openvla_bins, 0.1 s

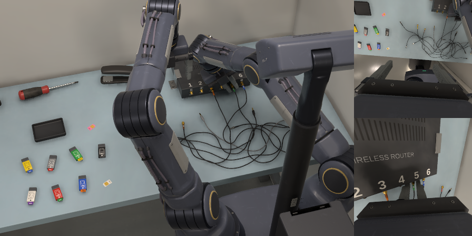R 182 -104 1964, 48 48 73, 84 -49 -23, 16. L -29 -105 1553, 1 66 75, 97 -19 15, 110. Camera 1446, -1 -66 -75

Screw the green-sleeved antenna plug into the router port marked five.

128 128 128 125 118 136 1 128 128 128 128 128 128 255
